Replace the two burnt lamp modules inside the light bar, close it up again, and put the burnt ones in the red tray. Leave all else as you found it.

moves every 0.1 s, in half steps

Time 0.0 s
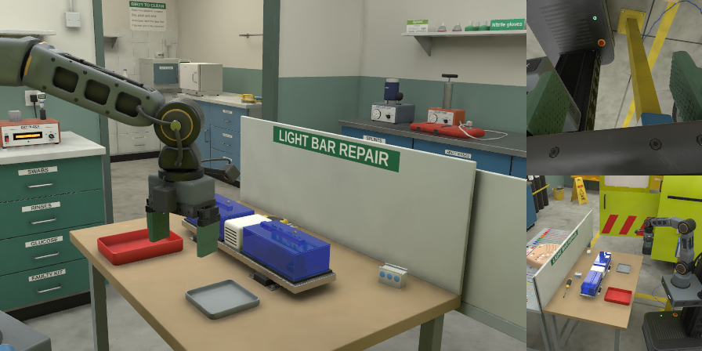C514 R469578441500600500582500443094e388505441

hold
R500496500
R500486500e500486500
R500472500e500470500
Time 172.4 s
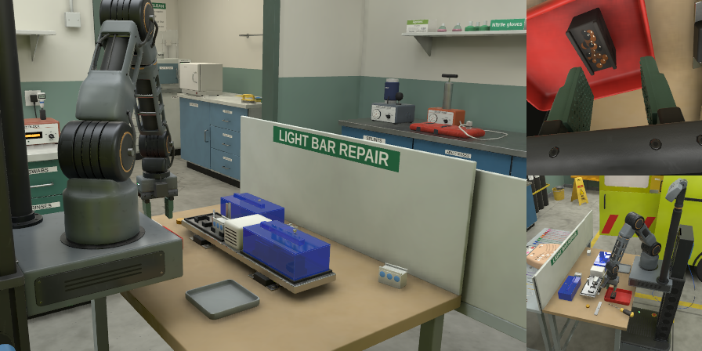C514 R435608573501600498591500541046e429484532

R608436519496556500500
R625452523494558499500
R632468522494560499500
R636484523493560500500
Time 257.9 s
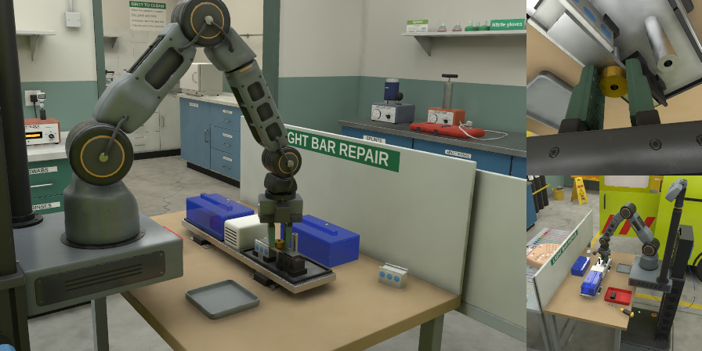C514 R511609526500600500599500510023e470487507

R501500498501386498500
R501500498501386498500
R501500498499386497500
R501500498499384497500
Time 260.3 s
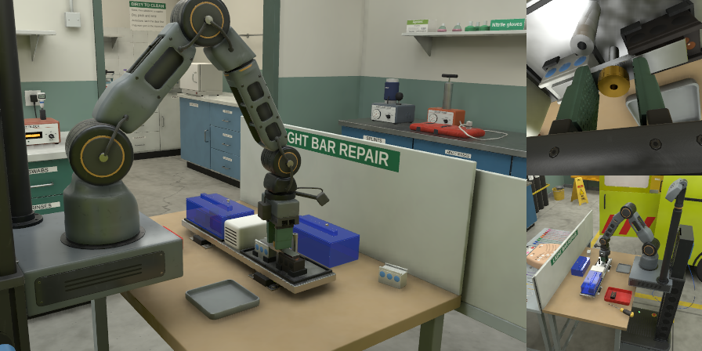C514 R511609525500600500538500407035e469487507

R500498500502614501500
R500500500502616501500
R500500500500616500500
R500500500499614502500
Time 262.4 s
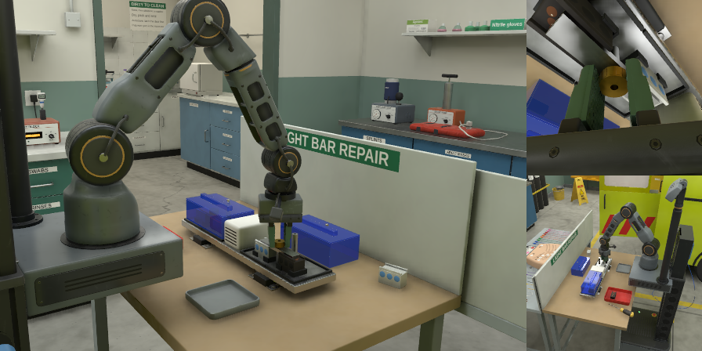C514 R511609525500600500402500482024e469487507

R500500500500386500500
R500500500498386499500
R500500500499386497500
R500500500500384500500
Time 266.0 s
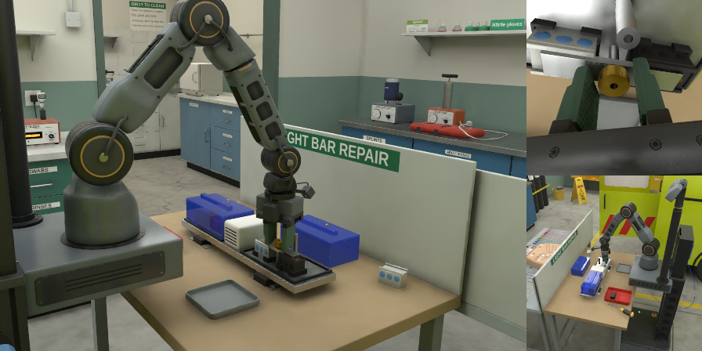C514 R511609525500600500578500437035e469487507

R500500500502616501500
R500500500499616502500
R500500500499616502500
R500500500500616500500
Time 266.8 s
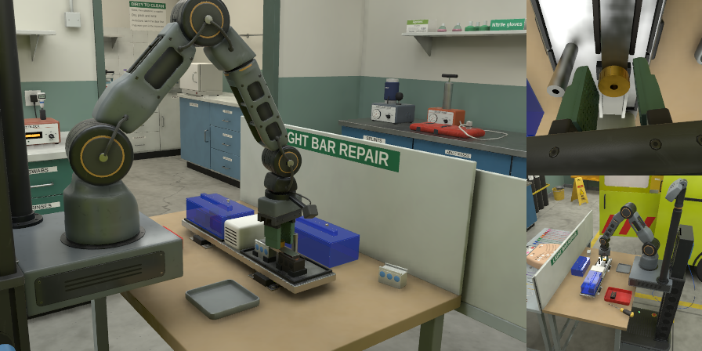C514 R511609525500600500426500433035e469487507

R500500500500608500500
R500500500500568500500
R500500500500526500500
hold
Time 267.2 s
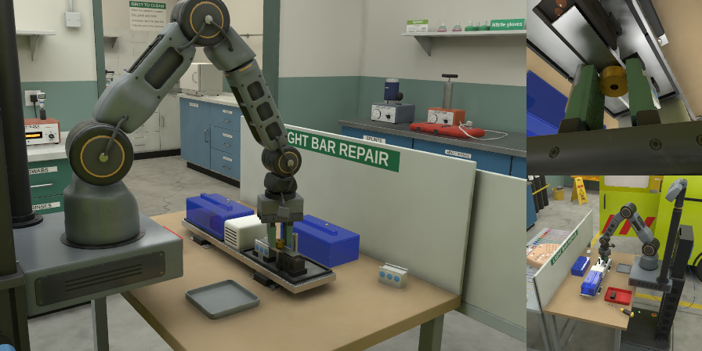C514 R511609525500600500402500478024e469487507

hold
R500500500500498500495
hold
R500500500500500500500
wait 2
R500500500500452500500
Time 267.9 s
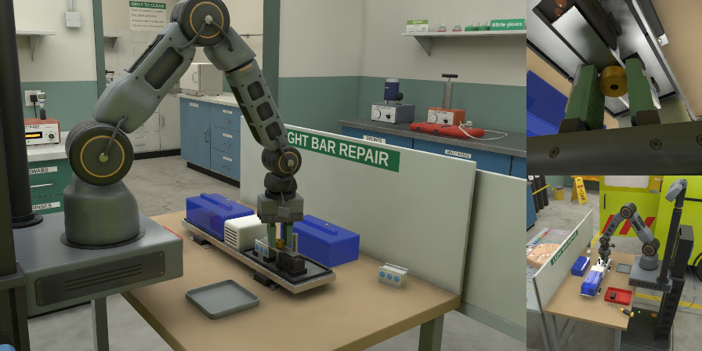C514 R511609525500600500403500475024e469487507

R500500500500406500500
R500500500500386500500
R500500500501384498500
R500500500501384498500
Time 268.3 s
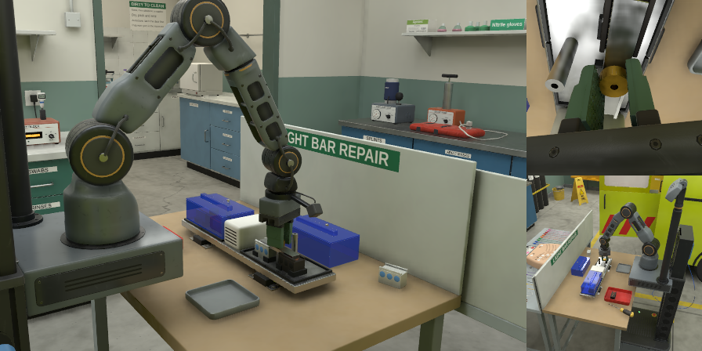C514 R511609525500600500444500417024e469487507

R500500500499384497500
R500500500498382499500
R500500500500382500500
R500500500500384500500
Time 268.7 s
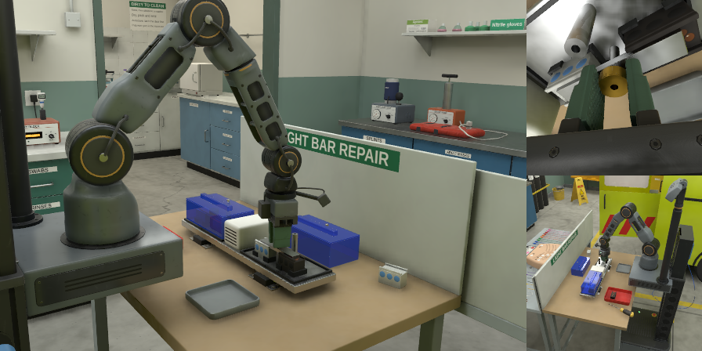C514 R511609525500600500537500407024e469487507

R498500499498384499500
R498500499500384500500
R498500499500384500500
R501500498498384499500
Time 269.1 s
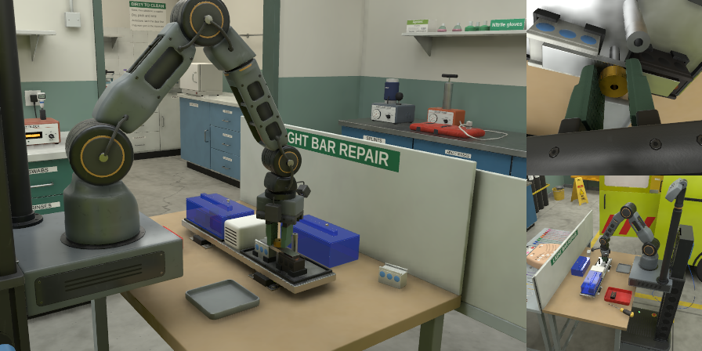C514 R511609525500600500594500467024e469487507

R501500498498384499500
R501500498501384498500
R501500498501384498500
R501500498499382497500
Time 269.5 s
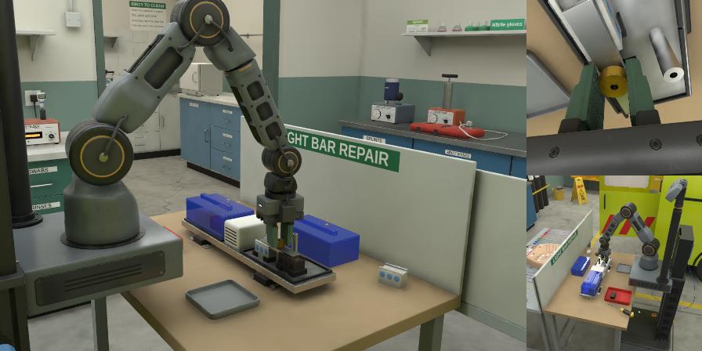C514 R511609525500600501587500549024e469487507

R500500500498382499500
R500500500498384499500
R500500500500384500500
R500500500500384500500
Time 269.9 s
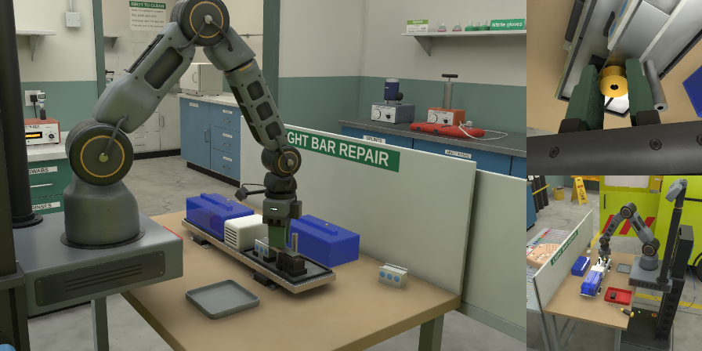C514 R511609525500600500519500598024e469487507

R500500500500392500500
R500500500500432500500
R500500500500474500500
hold
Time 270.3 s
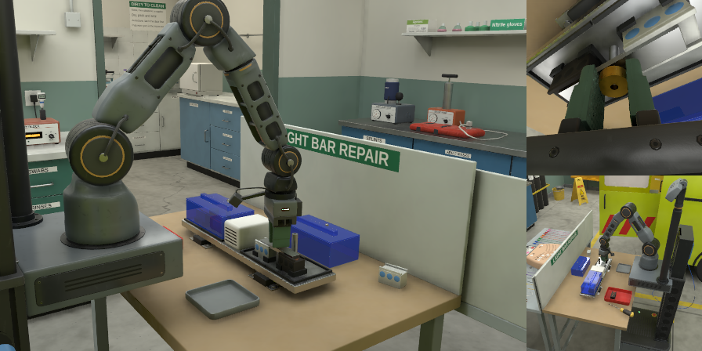C514 R511609525500600500478500598024e469487507

hold
R500494500
R500490500
hold
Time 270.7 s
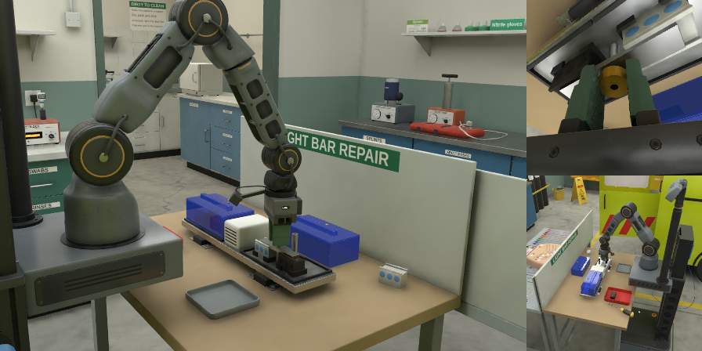C514 R511608525500600500478500598024e469487507

hold
hold
R500492500
R502484497501502498500
R512478481500516500500
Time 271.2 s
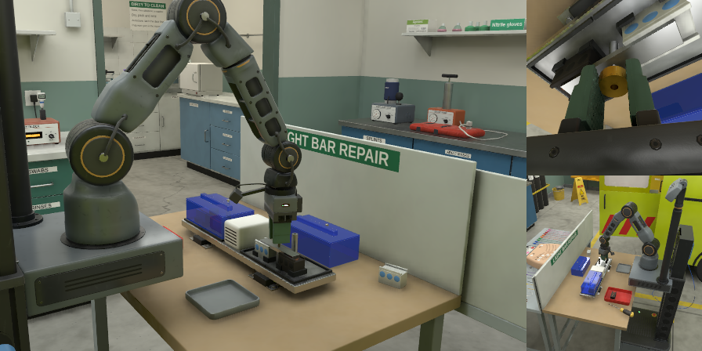C514 R511606525500600500479500598024e467486506

R527480460500532500500
R548490429500554500500
R567504403500572500500
R571528391499578502500
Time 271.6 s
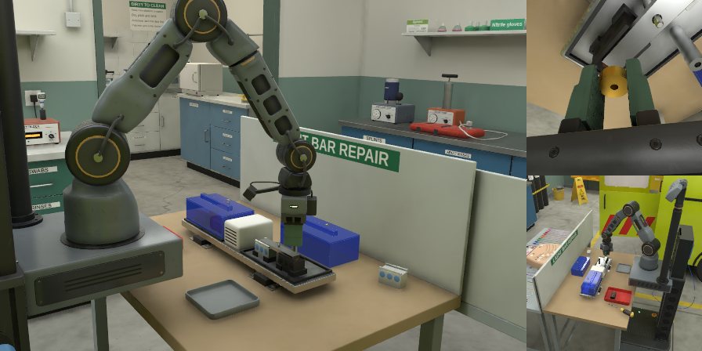C514 R520604511500600500516500599024e471486499

R568552396499574502500
R558580413500554500500
R545594434498532499500
R527582460498514499500
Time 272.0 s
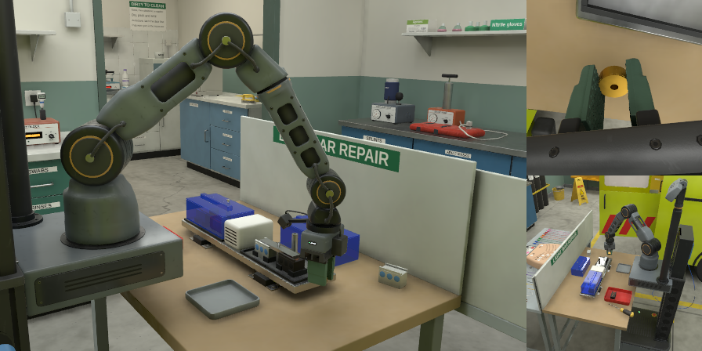C514 R532616494499600501552500585024e485499490

R514560481
R504542493
R501530498
R500516500
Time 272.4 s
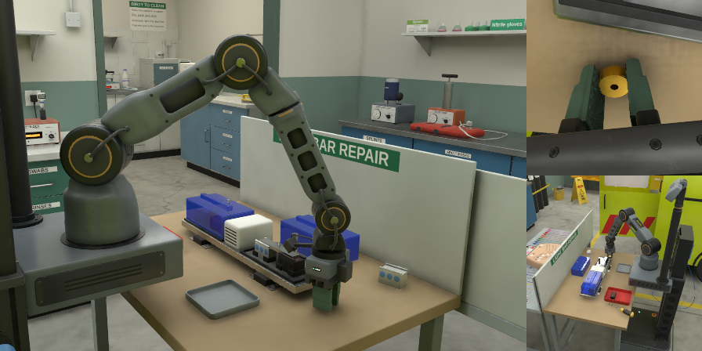C514 R534628490499600500555500584024e491506489

hold
hold
R500500500
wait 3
R500500500500500500513
hold
hold
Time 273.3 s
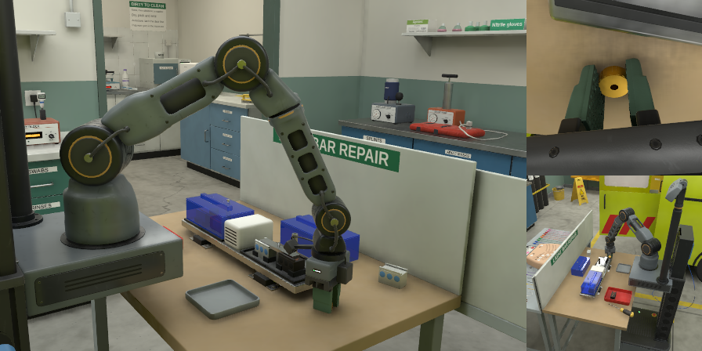C514 R535629490499600500555500584024e491507489

hold
hold
hold
hold
hold
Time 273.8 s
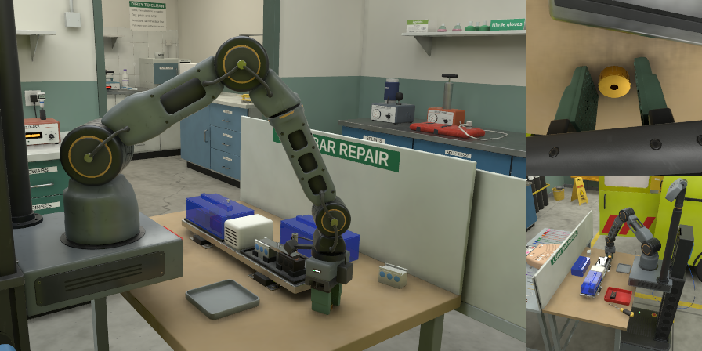C514 R535629490499600500555500584037e491507489

R499486502
R499470502
R495460504500504500500
R494454510500508500492
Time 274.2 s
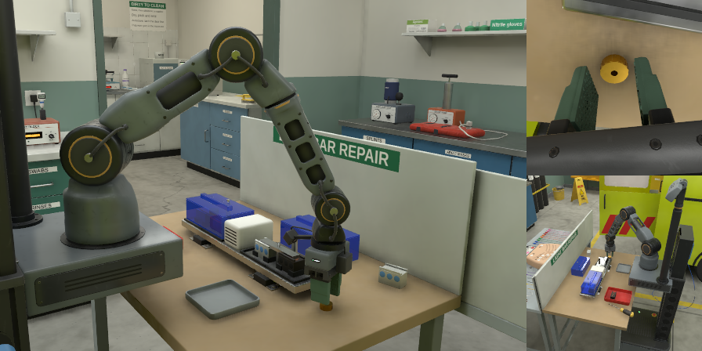C514 R534624490500600500556500583037e488503489

R483434527500516500500
R468416548500522500500
R450420575500526500500
R438440593500526500500
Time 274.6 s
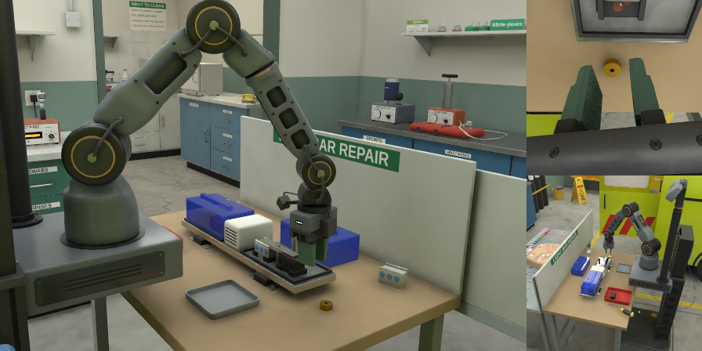C514 R528608500500600500567500574029e477491494

R430468603502526501500
R430488603502526501500
R445502581501520503500
R464508555501514503500
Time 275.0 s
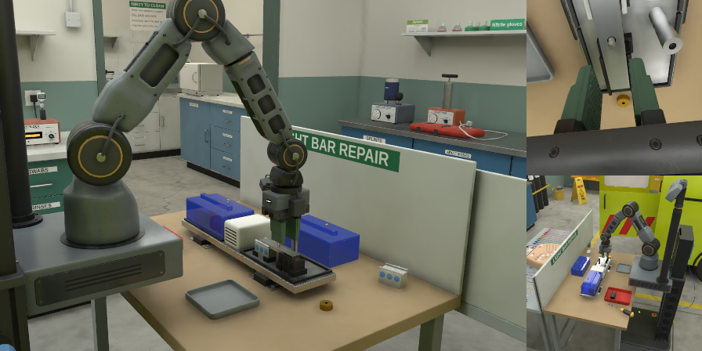C514 R513604522500600500580500560029e468485503

R483508527
R494504510
R499500502
hold
hold
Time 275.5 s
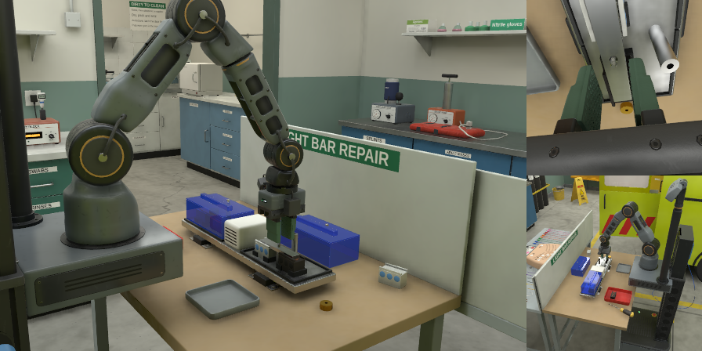C514 R512605524500600500581500558029e467485505

R499506502
R497514505
R496520507
R495524509499502497500
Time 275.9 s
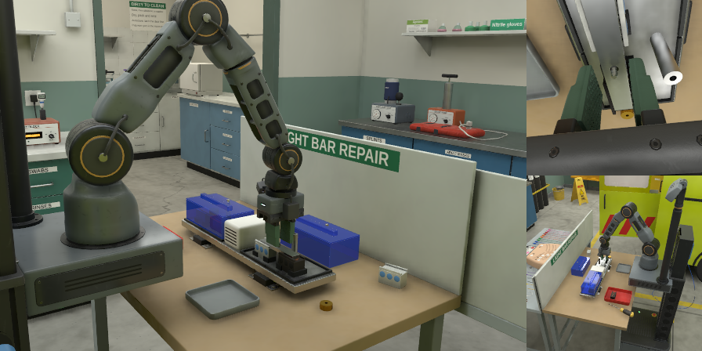C514 R511608525500600500581500558029e469487506

R497522505
R498516503500500500488
hold
hold
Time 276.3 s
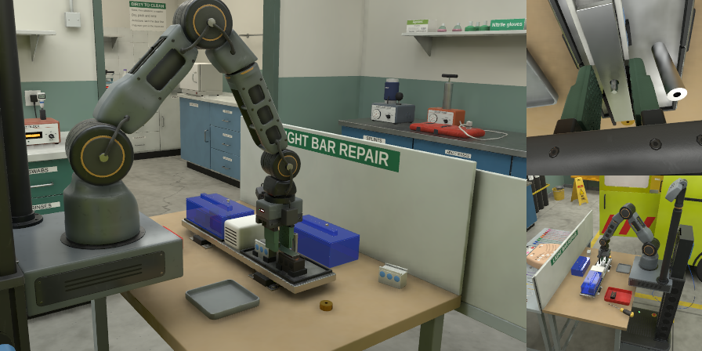C514 R511611526500600500581500558028e470488508

hold
hold
hold
hold
R500500500500500500493
R500500500500500500504
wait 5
R500472500
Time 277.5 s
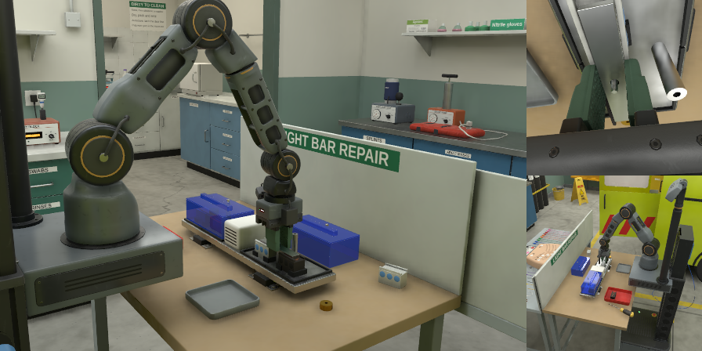C514 R511610526500600500581500558022e470488508

R501448498
R513448489
R534464476
R565472455
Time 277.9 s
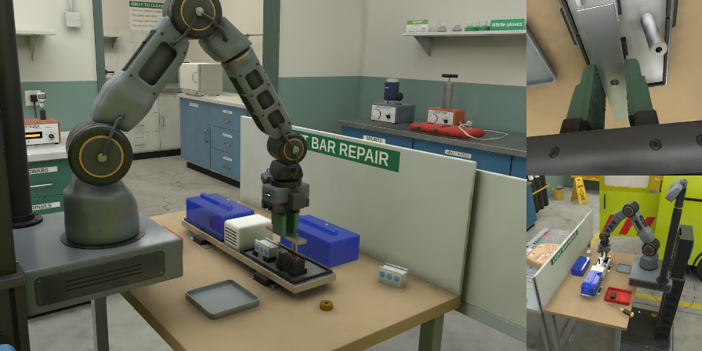C514 R514601523500600500581500558022e466484504

R591480436
R607500425
R613522424
R606546427
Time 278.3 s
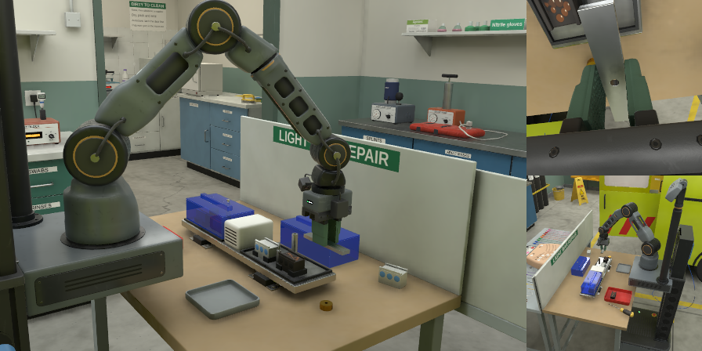C514 R535601509500600500582500558022e477491497

R595568434
R576588448
R556598462
R531582479
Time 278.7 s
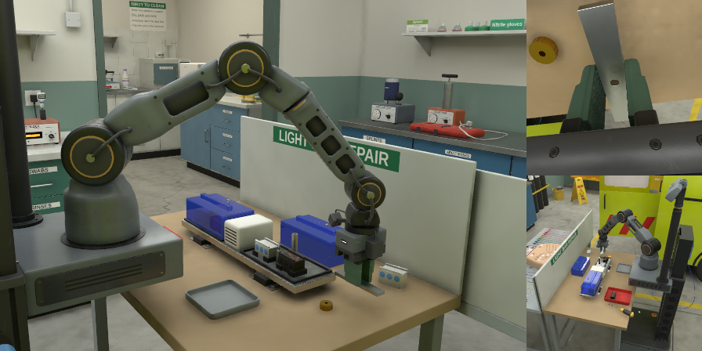C514 R552618497499600500582500558022e492508492

R514558492
R503540499
R500530500
R500516500
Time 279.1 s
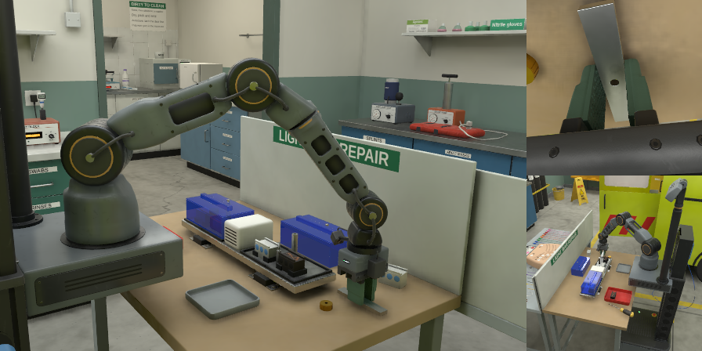C514 R554628496500600500581500558022e495516492

hold
R499500502
hold
hold
R500500500
R500500500500500500515
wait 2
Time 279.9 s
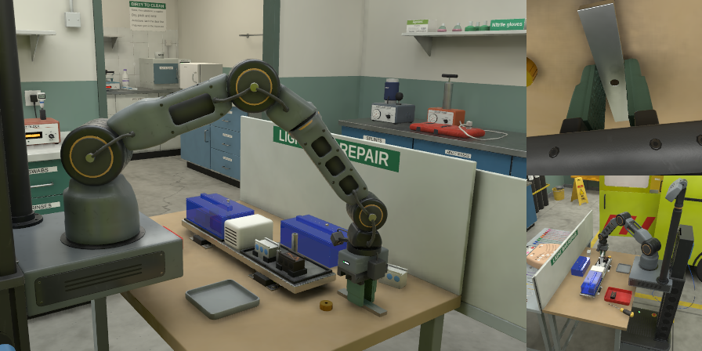C514 R554628496500600500581500558022e496516492

hold
hold
hold
hold
hold
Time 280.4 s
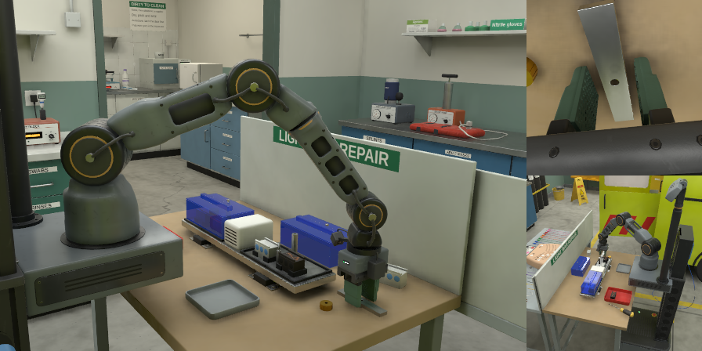C514 R554628496500600500581500558037e496516492

R500488500
R500476500
R496468502
R488462504500500500512
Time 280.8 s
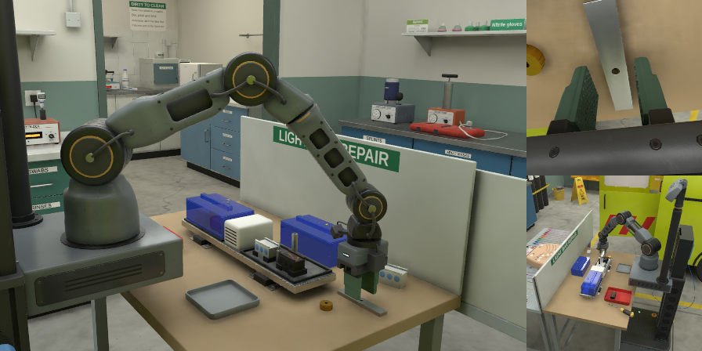C514 R553623496500600500582500558037e494513492

R473442514
R449428525
R424430540
R403446551
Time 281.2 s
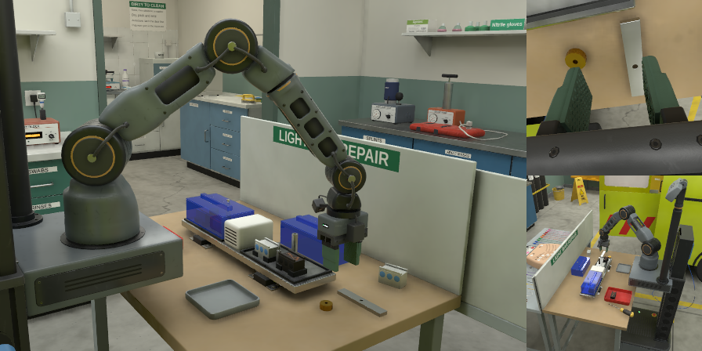C514 R543611501501600500582499558049e485499494

R395470553
R399490550
R422502539
R448508527
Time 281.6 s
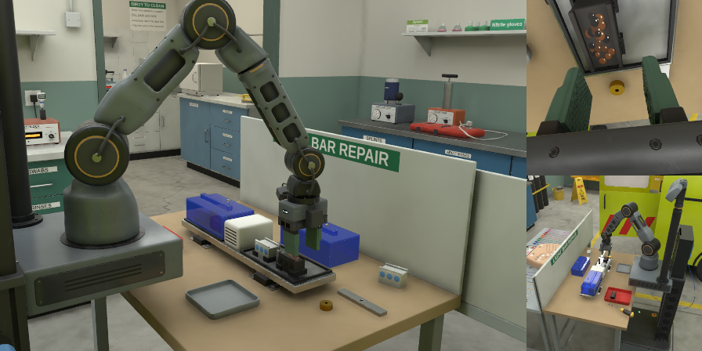C514 R523607512501600500581499558049e474489499

R474506512
hold
R500500500
hold
R499502502
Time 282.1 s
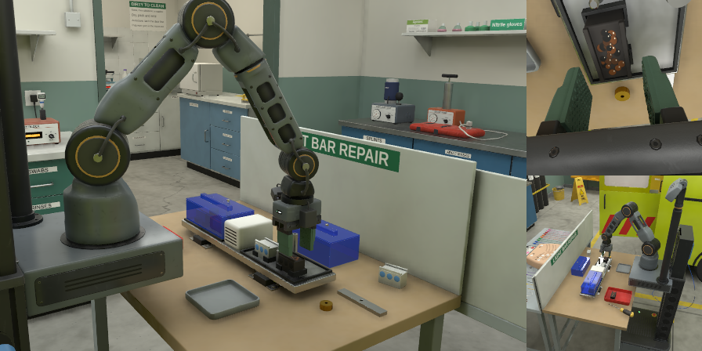C514 R520608513500600500582500558049e473488500

R497506505500498500500
R492514509
R491526511
R491534511
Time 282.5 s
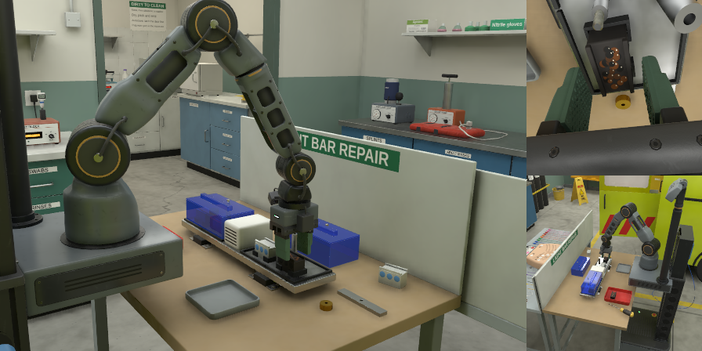C514 R518612515500600500581500559049e474490502

R495530509
R498520503500500500478
hold
R500502500
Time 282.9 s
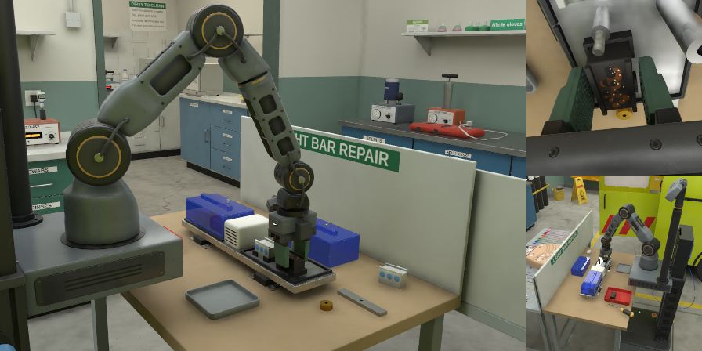C514 R518615516500600500581500559039e477492503

hold
hold
hold
hold
R500500500500500500493
R500500500500500500504
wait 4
R500478500
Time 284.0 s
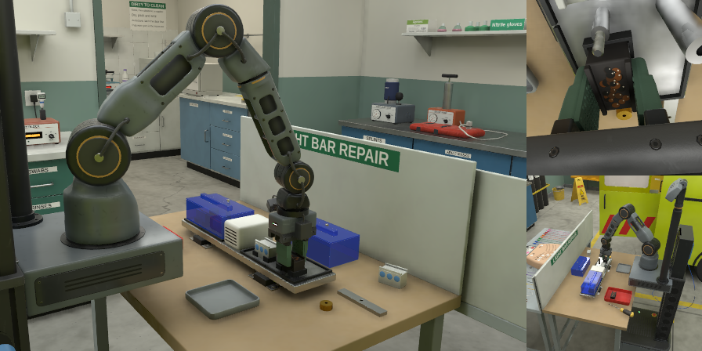C514 R518615516500600500581500559032e477492503

R500456500
R500446500
R500448500500502500500
R495454504502516501500
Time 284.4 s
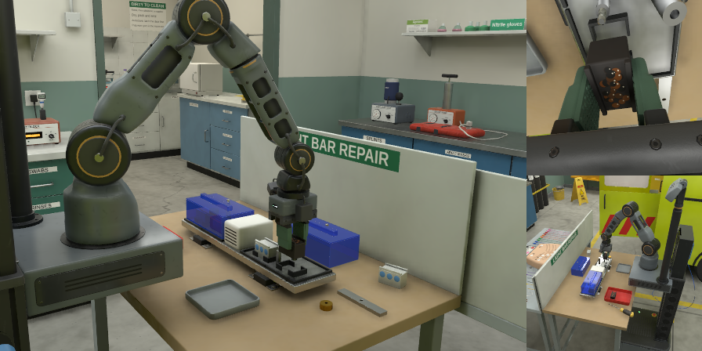C514 R518604516500600500582500557032e470486501

R487458511502534501500
R471450524502560501500
R455440538503584499500
R435442552503600499500
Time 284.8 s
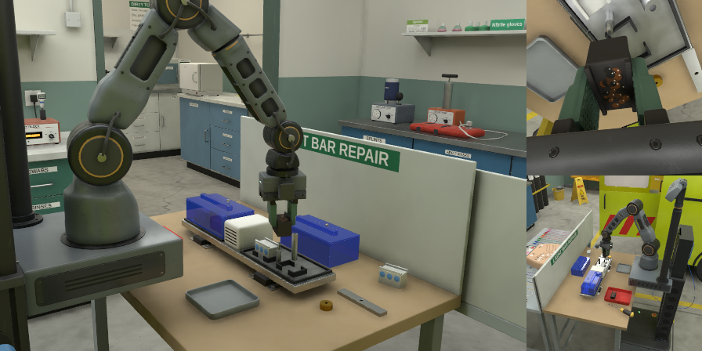C514 R511593522502600501599498511032e460480501

R424452559503606499500
R418466560503606499500
R414474560503604499500
R412482556504602498500
